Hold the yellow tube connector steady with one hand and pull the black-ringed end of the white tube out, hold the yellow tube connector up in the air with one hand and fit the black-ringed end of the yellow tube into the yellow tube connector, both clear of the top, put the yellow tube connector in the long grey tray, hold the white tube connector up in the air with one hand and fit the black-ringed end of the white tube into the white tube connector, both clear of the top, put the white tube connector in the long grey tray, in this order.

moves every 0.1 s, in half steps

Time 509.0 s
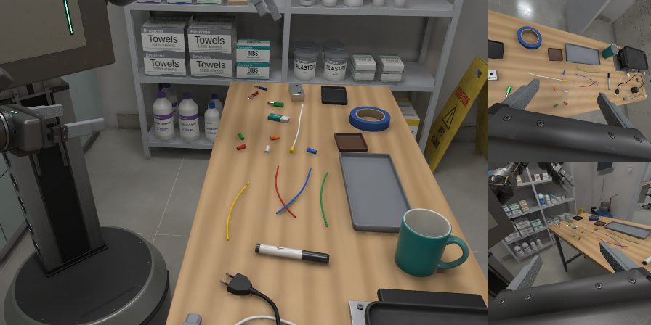C533 R429586425558523578581493441110e329591381 L517569524546577456467469411110e481512615

L500500500500500500460
L503508497502506499460
L506520493503514497460
L514542488504528494500
L523564482505544491460
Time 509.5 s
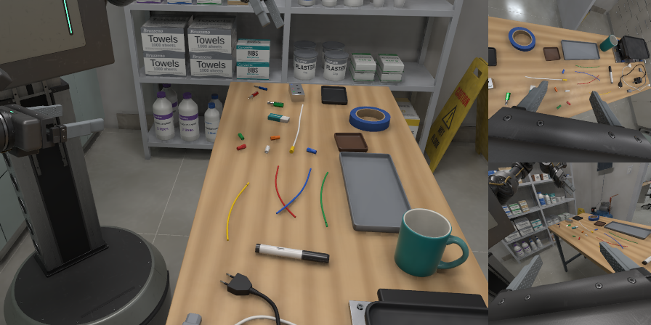C533 R429586425558523578581493441110e329591381 L519575522541577451452472417073e485520616

L528580478506556489460e537620511
L527584476508560488460e519576505
L524584475508560488472
L522584476507560486500
L525584477507560486500
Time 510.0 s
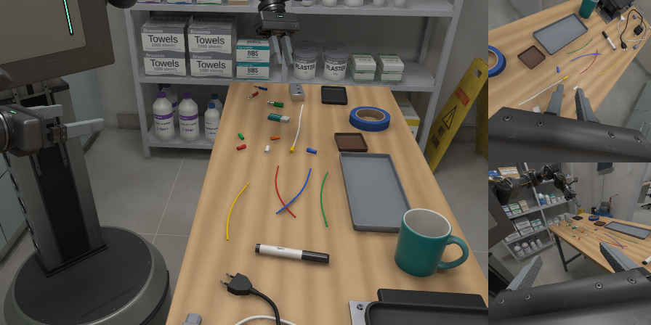C533 R429586425558523578581493441110e329591381 L526598515518577439412484455023e493541616

L528588480510560487500
L529590482510560487500
L528588480508560488500
L525584481508558488500
L523578482508554488500
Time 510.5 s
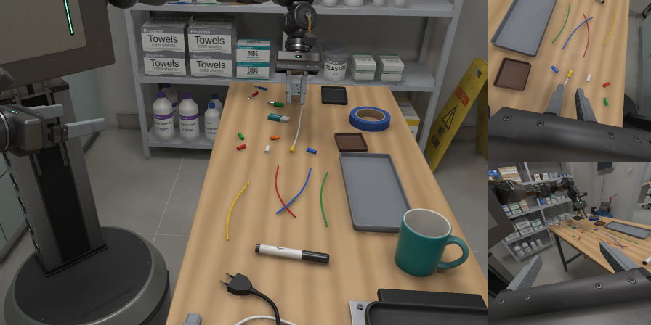C533 R429587425558523578581493441110e329591381 L534622510492581442400496508023e503565602

L515560485507542491500
L509540490504528494500e516520459
L505520496502514495500
L501506497
hold
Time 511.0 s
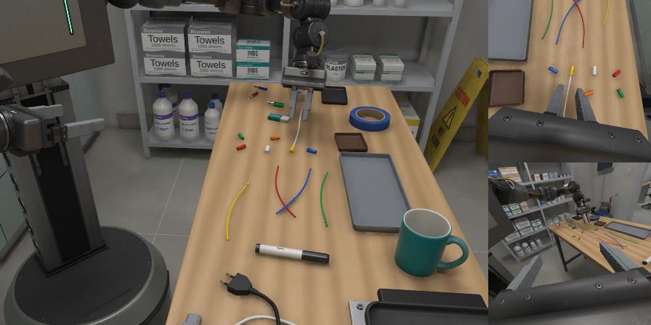C533 R429586425558523578581493441110e329591381 L536630507485583446403500526023e507572592

hold
L500500500
L498508496
L497516493
L494530485
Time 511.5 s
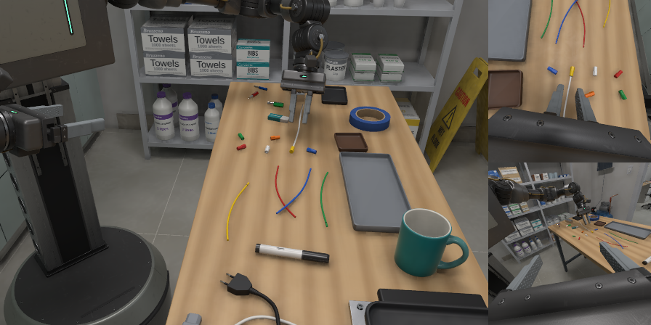C533 R429586425558523578581493441110e329591381 L535632506486583446403500526023e507573592

L491540478
L488544477
L491542478
L492532481
L496524484
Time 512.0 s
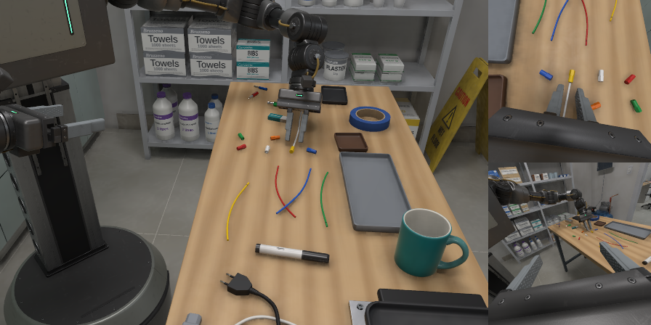C533 R429587425558523578581493441110e329591381 L533643500486583446403500526023e507579588

L498514490
L498508494
L498506496
hold
hold
L498506496500500500477
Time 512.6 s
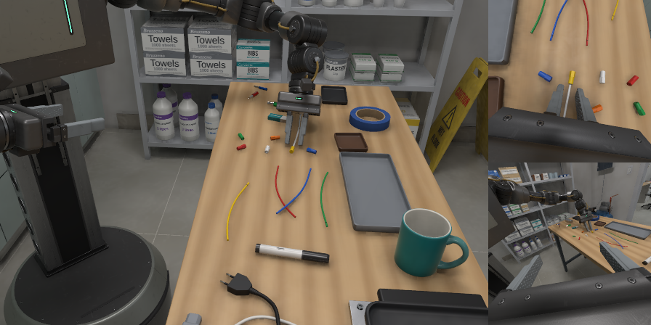C533 R429586425558523578581493441110e329591381 L533644500486583446403500526023e507581586

hold
hold
hold
hold
hold
hold
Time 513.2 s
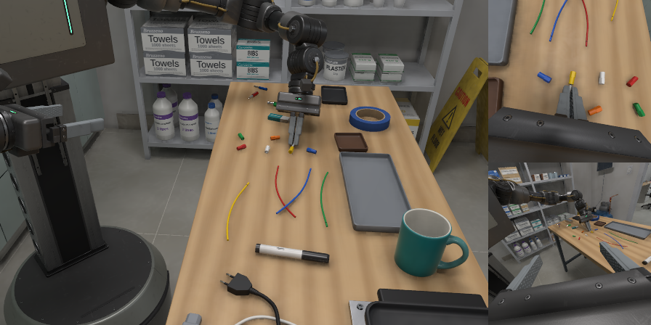C533 R429586425558523578581493441110e329591381 L532644499486583446403500526003e508581586

hold
R513506505493500499460 L502504499
R528514515485502495460 L502498499
R548524523475504491460 L500486500
R563532532467506488460 L497472499
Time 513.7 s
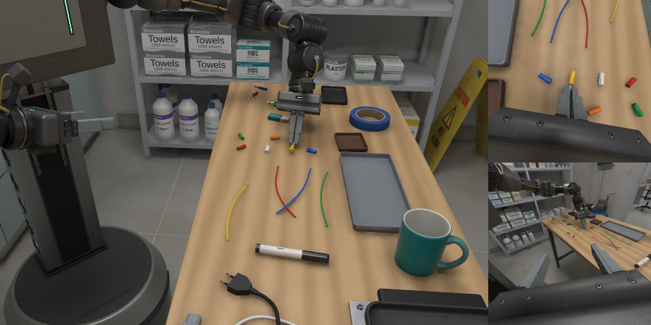C533 R437590429561531573579481442072e334590381 L533642499486583446403500526003e508580586

R570536538462508485460 L493460494501502502500
R574538537460508486464 L486456486500504506500e510482487
R575538536458508487500 L475456471499506509500e513478479
R575538536457508485500 L467460462500508511500e516474472
R575536536457508485500 L454468452500510515500e518480460
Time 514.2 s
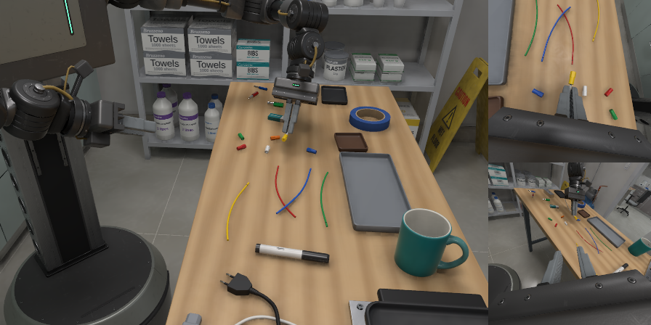C533 R457601439570547554571450450028e351590385 L526631492477582447405493530003e510575582

R575536536457510485500 L447472444501510519500e518484449
R575536536457508485500 L443478439501512519500e518486443
R575536536457508485500 L442480437499512520500e516484444
R575536536457508485500 L447480440499510518500e514488445
R574534537457508485500 L455480443499510513500
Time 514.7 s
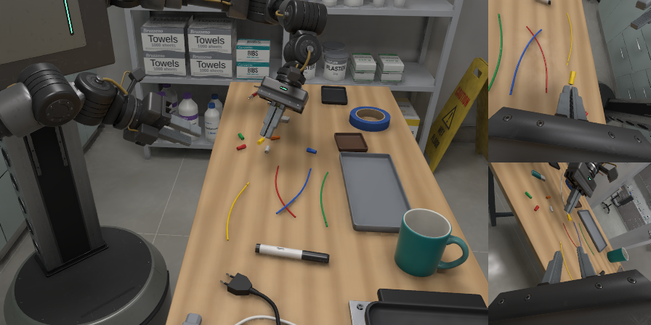C533 R478610449580553529560425471028e371592395 L512625476459576451411477540003e515571568

R573532535460510486500e563496543 L462486451499508509500
R568530533462508487500e559476534 L469490456500504506500e504498462
R553522524469506489500e546476527 L477492466e504492472
R534514514480504493500e533476517 L485494474e503492481
R514506507491502495500e516484507 L491496482
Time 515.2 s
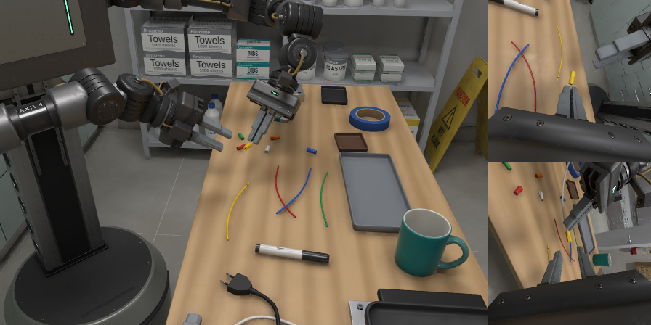C533 R492616456586551510552415491028e385588404 L505623466454575452413474542003e516570558

Re504492500 L495496489498500501500
R499500498 L498500494
hold
L500500500
hold
hold
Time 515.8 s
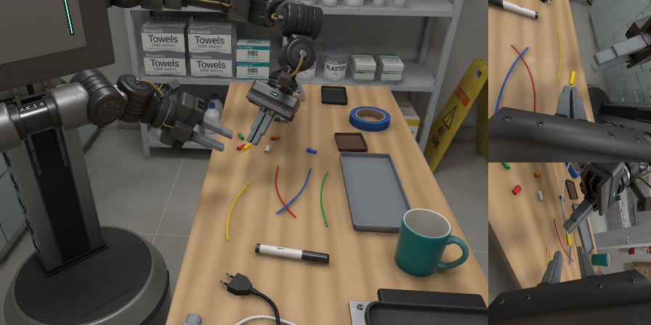C533 R492617456586550510551414491028e385587404 L505623465454574452413474542003e516570557

R507504501498502501500
R514508503e513494510
R525514503498500501500e520484511
R532516504496500502500e526478515
R532518504e527476517
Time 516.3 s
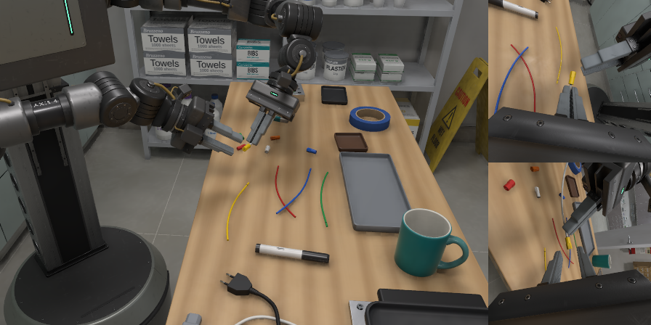C533 R498620457586551508552415492028e389584406 L505623465454574452413474542003e516570557

R528516504e527474517
R520512502e520476511
R514508503e515484509
R509506501e509488505
Re505488502
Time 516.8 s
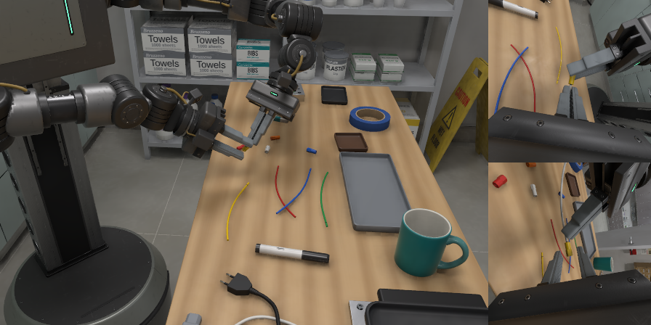C533 R503623457586551508552415492028e394579410 L505623465454574452413474542003e516570557

hold
hold
hold
R500500500500500500472
hold
hold
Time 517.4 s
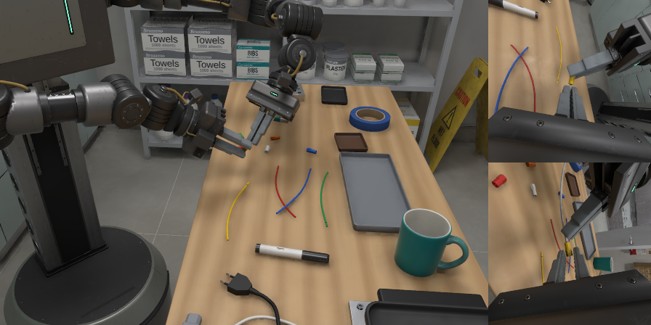C533 R503623457586551508552415492011e394578410 L505623465454574452413474542003e516570557

hold
hold
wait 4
L502500504
L503500507
L505502511
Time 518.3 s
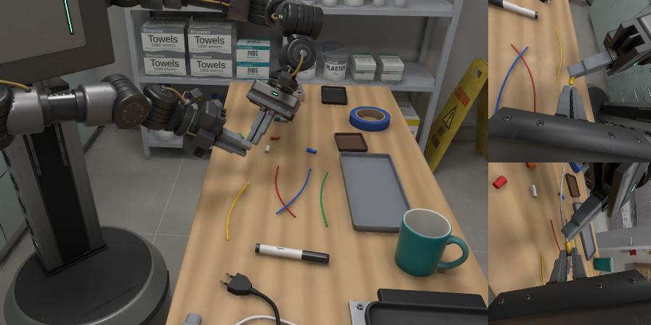C533 R503623458586551509551415492010e395578410 L505623466454574451413474543003e516570558

L506502515
L508504519
L511504521
L508502519502500499500
L505502513
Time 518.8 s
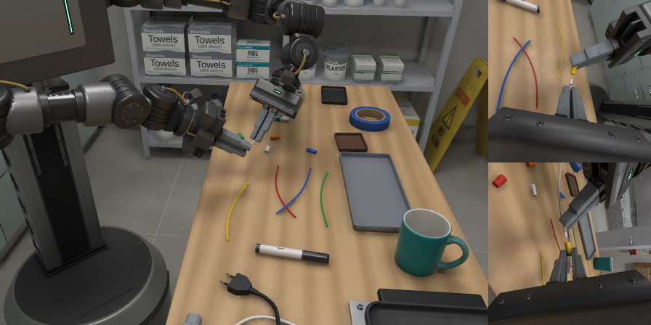C533 R503623457586551508552415492010e394578410 L507624470454575452413474542003e516570561

L504502509
hold
hold
hold
L505500507
L512504514500498496500
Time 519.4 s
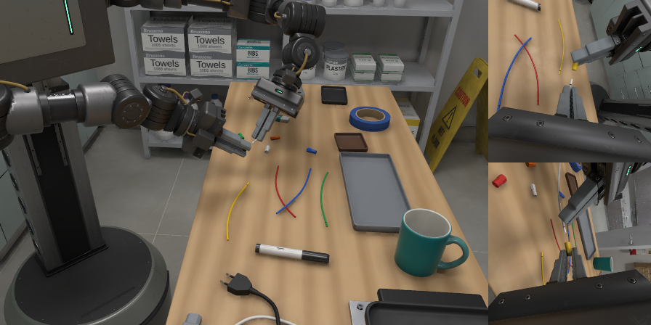C533 R503623457586551508552415492010e394578410 L508624472455575452413474542003e516569562

L527512517501490487500
L544518517502482478500
L558524511503476466500
L568528502504470457500
L566532499504470457500
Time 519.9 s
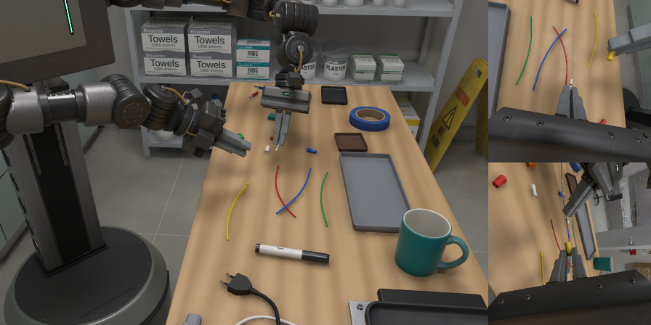C533 R503623457586551508552415492010e394578410 L523630475488584448403500523003e515569569

L556534499502474462500
L539542499500482474500
L520546501501490487500
L508542499
L502532499
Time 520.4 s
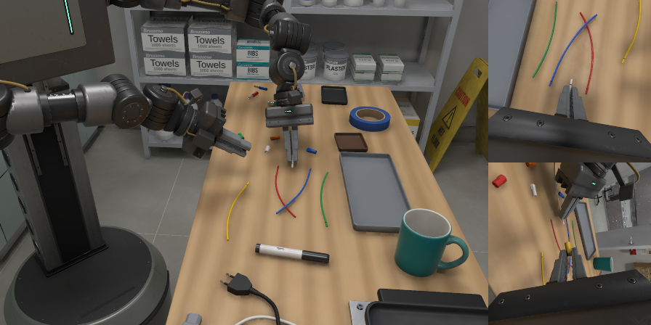C533 R503623457586551508552415492010e394578410 L530642474507586449402515512003e514574570

L498518501
L498508501
hold
hold
hold
L499500498500500500510
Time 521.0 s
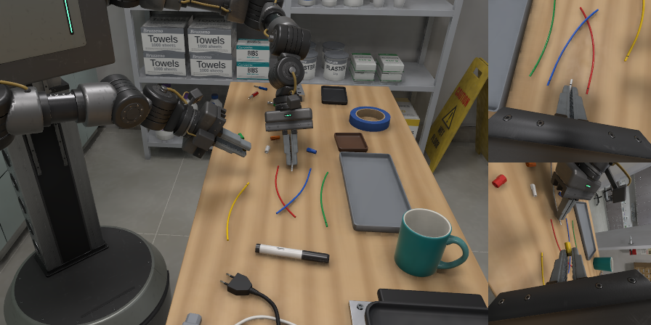C533 R503623457586551508552415492010e394578410 L530644475507586449402515512003e513575570

hold
hold
hold
R497498499504502500500e501494497 L499496503
R496494495512506502500e499484492 L499490507
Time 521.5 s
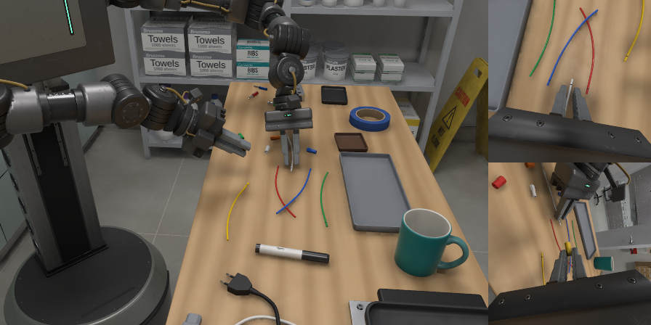C533 R503623457586551508552415489010e394577409 L530643475507586449402515512013e513575570

R493488492523514504500e501474491 L496476512
R487482490539522506500e495480487 L490458517500502500500
R483480490549526508500 L476454510501508502509
R482476488553530508500 L456458488501514508500
R483478485553530508500 L438470460503522512500
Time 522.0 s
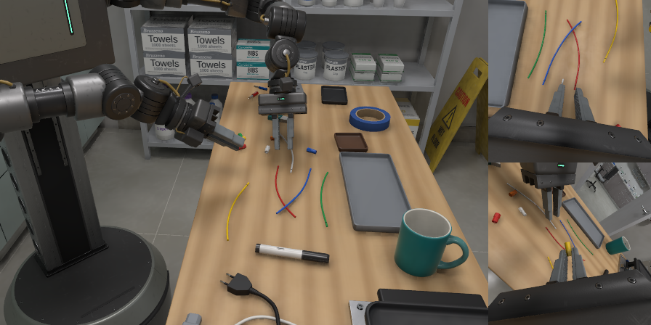C533 R499617455584553510549432446010e392576406 L523633475500586449403512519022e514571572

R485478485553530508500 L427482439503528514500
R485478485553530508500 L425490433503530514500
R484476487554530506500 L427492437503528512500
R484476487554530506500 L441494451502522510500
R484476487553530508500 L464498470500512506500
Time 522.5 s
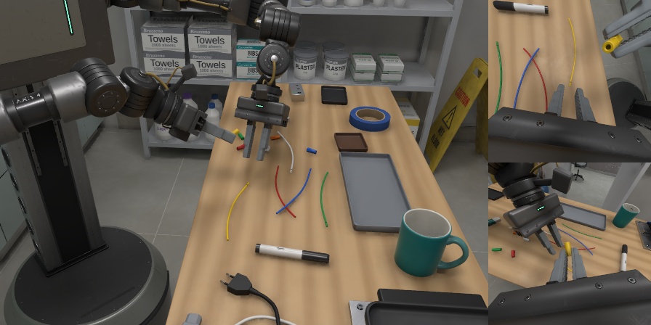C533 R494611450584552513531474409010e386583403 L505631460479586453409501542022e516572554

R484476487553530508500 L483500485500506504500
R485476489553530508500 L496502495
R484476487553530508500
R484476487553530508500
R484476487553530508500
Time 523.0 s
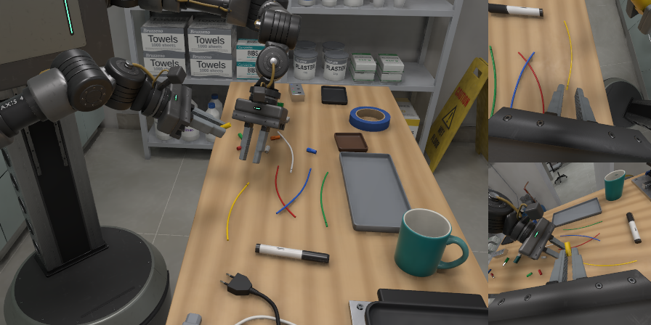C533 R490604447584552516503524403010e382589402 L503631458477586454410500543022e515573551

R484476487555532508500
R486476486555532508500
R486476486553530508500
R484478487551528507500
R484478487551528507500
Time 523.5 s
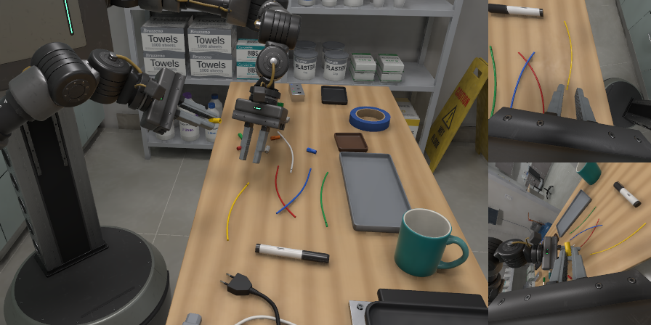C533 R486598443585549517475567430010e380593402 L503631459477586454410500543022e515573551

R487480488544526508500
R493484492532518504500
R497492497518510501500
R497498499
hold
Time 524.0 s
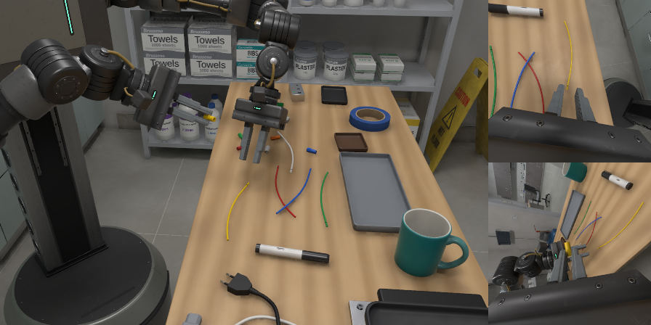C533 R484595442586548517466579449010e379595403 L503631459477586454410500543022e515573551

hold
L498508494
L495520489
L492536481
L491548478
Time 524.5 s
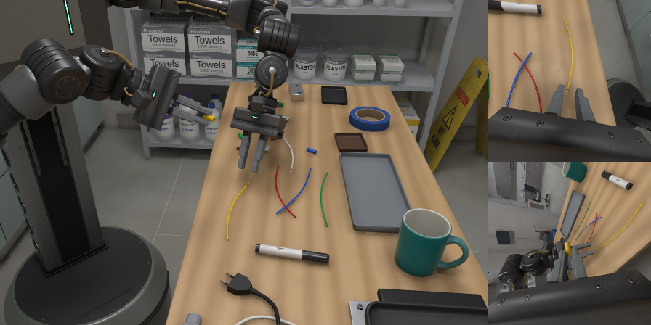C533 R484595442586548517466579449010e379595403 L502637456477586454410500543022e515575549

L489546479
L491536482
L495524487
L497514493
L497506497
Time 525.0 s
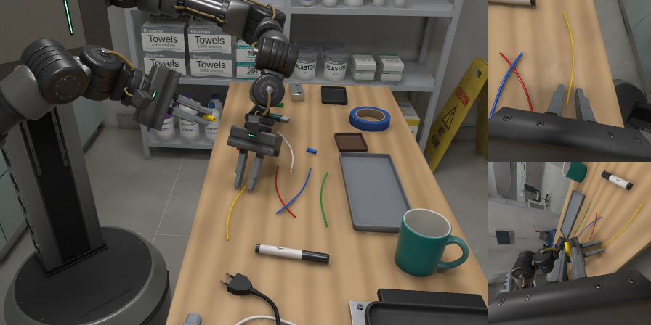C533 R484595442586548517466579449010e379595403 L501644452477586454410500543022e513580545

L497502499
L499502498
L499502498500500500478
hold
hold
hold
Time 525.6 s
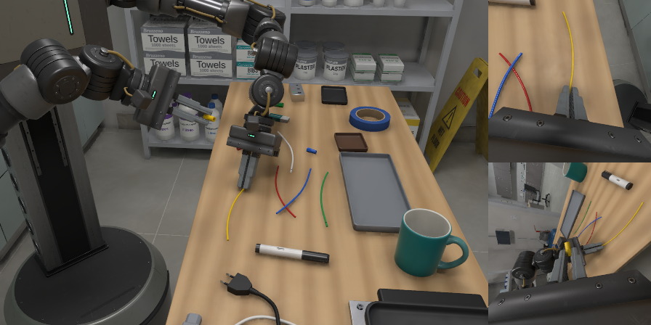C533 R484595442586548517466579449010e379595403 L500644452477586453410500543003e513580545

hold
hold
L500496500
L500488500
L502466499500498500500
L503448497500496504500
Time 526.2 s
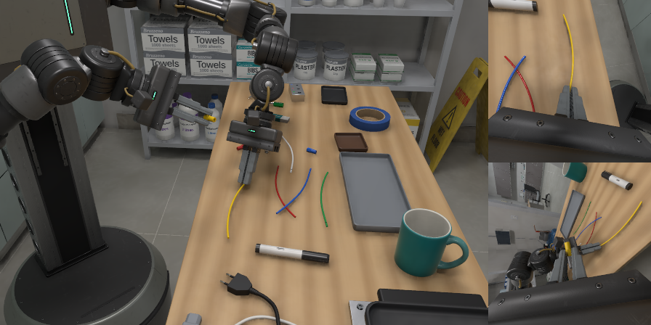C533 R484595442586548517466579449010e379595403 L501639451478585453409499542003e514578545

L508440493495488515500
L514446488493478525500
L522454480490468534500
R502500499 L527464476489464541500
R509506501 L529468475487462542500
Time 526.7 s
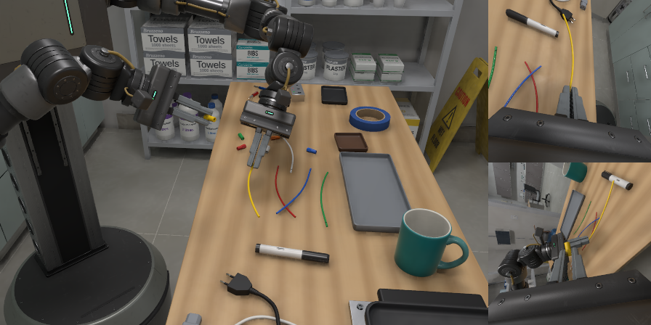C533 R484595442586548517466579449010e379595403 L506627447468573440405474519003e514577548

R521512504 L531466474485460543500
R538522508 L531466474486460545500
R553530513 L531466474486460545500
R562534514 L533466476488460544500
R566536514 L533466476487460542500
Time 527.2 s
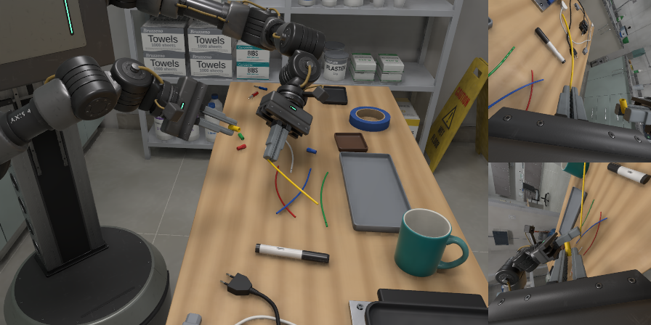C533 R498603444586549517466579449010e384596409 L515617440469551420423438490003e513584552

R564534513 L533466476485460543500
R558532511 L533466476485460543500
R544524508 L534468477487460542500
R526514506 L533470480487462542500
R512504502 L518474491490468534500e488526518
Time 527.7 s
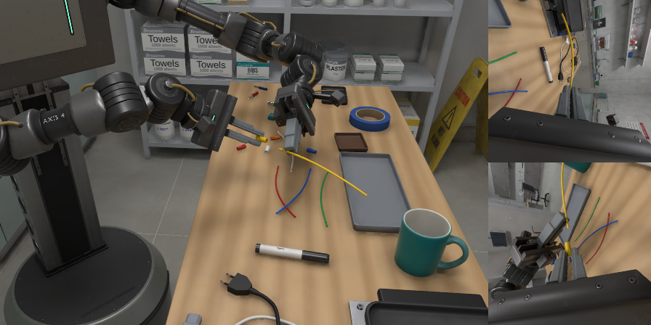C533 R510610447586548517466579449010e392596417 L524609434484531406460411477003e509593555

L502482504493476525500e489520526
R498500501 L485492515495486513500
L476500521
L479502517
L489500509
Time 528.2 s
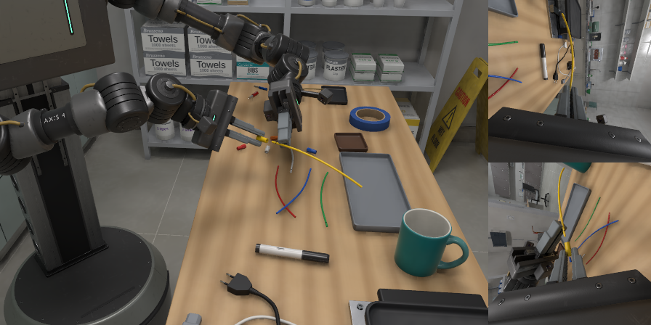C533 R510610447586548517466579449010e392596417 L520607438490527404470408477003e507597562

hold
hold
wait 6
L498500501
L496500502
L494500502500498500500
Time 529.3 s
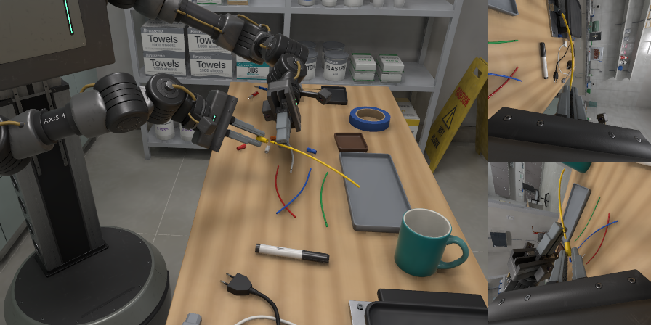C533 R510610447586548517466579449010e392596417 L519607438490528404469408477003e507597563

L493500503499498498500
L491500504
L493502505
L495502504
L495500504
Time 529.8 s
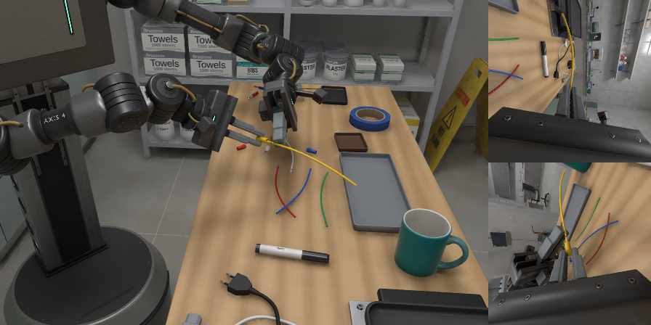C533 R510610447586548517466579449010e392596417 L518608439491527404469408477003e506598565

L495500504
L494500502
hold
hold
hold
L496500502
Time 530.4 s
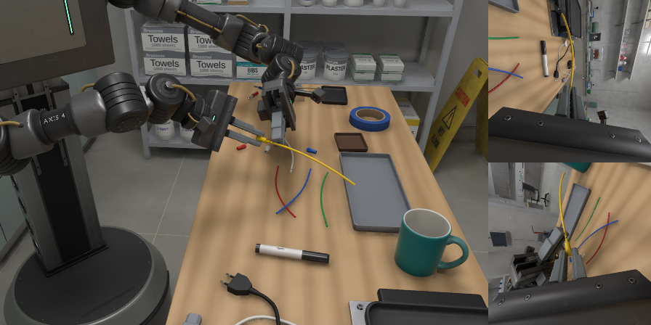C533 R510610447586548517466579449010e392596417 L517608439492527404469408477003e506598565

L493500505
L490500508
L487502510
L485502511
L482502509
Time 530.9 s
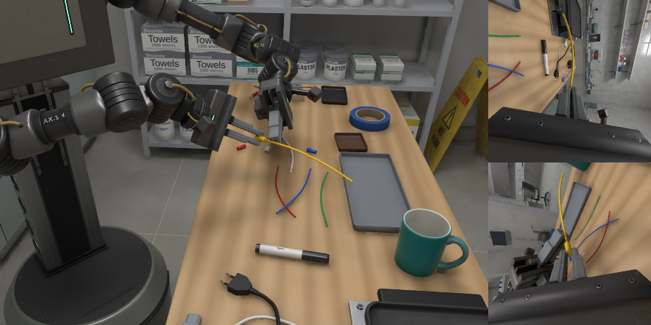C533 R509610448586548518466579449009e392596417 L516608441492527404469408477003e505598567

L486502508
L493502503
L497502499
L502500495
L502500495
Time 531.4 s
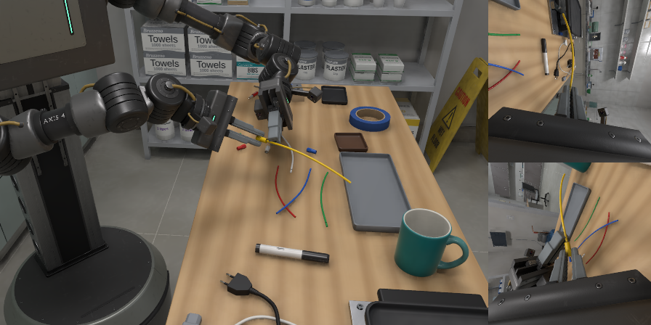C533 R510610447586548517466579449009e392596417 L516608440491527404469408477003e505598567

L503500497
L504500498
hold
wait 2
R498498501500500500512
hold
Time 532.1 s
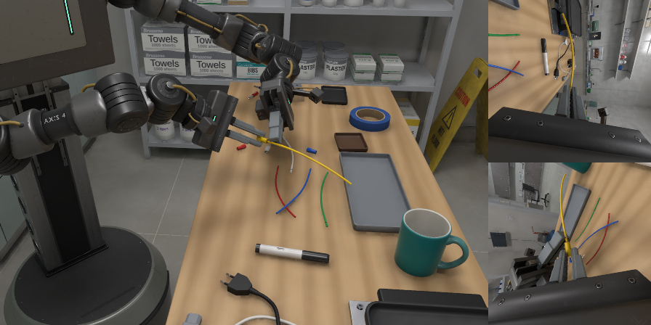C533 R510610447586548517466579449009e392595417 L516608440491527404469408477003e506598566

hold
hold
R496498500
R488494498
R474486494 L503502503501502497500
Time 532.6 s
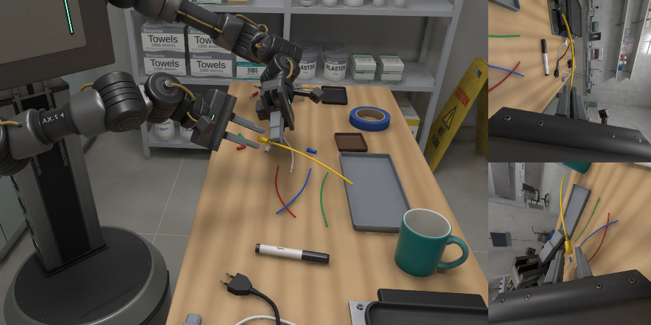C533 R509609447586548517466579449021e391596416 L516608440491527404469408477003e506598566

R455474490 L514506507504506490500
R451470490 L529512514509514479500
R458476491 L548520523515524468500
R474486495 L560528531519530462500
L568532535520532459500
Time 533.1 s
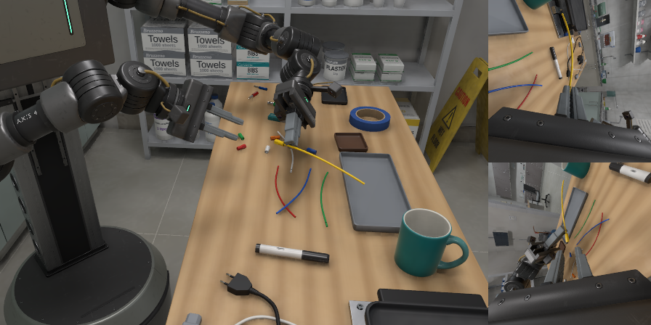C533 R498603445586548517466579449021e385597410 L526613445483539410445420476003e510589564

L571532536522532459500
L571532536523534456500
L571530536522534454500
L571530536522534454500
L573532535523532456500
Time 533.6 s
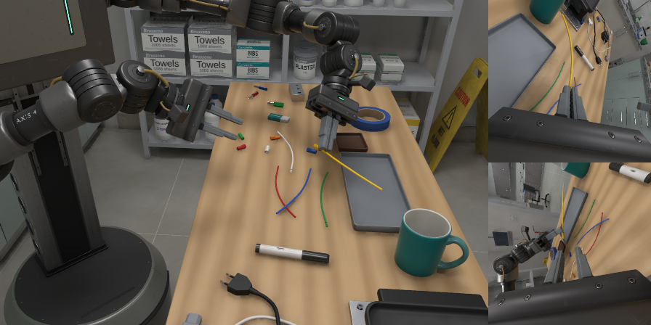C533 R498603445586548517466579449021e386597410 L546621455478563426412454487003e516571549

L573532535521532457500
R499500498 L573532535521532457500
L570532534521530457500
L563530528518526460500
L551538520514522471500
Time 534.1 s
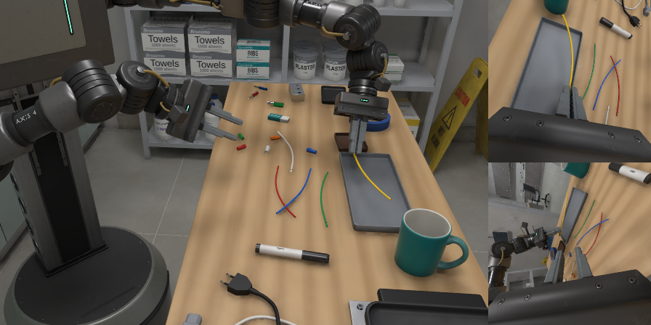C533 R498603444586548517466579449021e385597410 L565629464487582444401491509003e513560525

L536548513509516479500
L515552505504508490500
L503550501
L499536498
R498498501 L499524498
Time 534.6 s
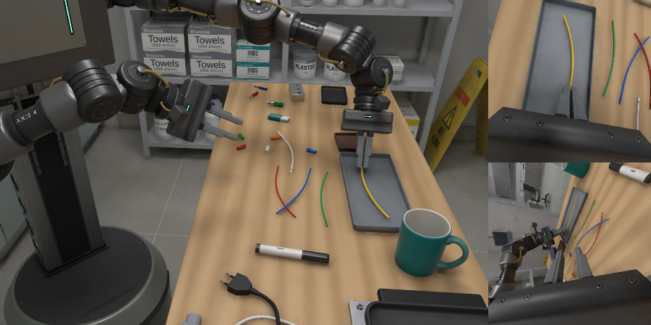C533 R498603444586548517466579449021e385597410 L570641467491585448401499516003e510568520

L497514499
hold
L500502500
L500502500
hold
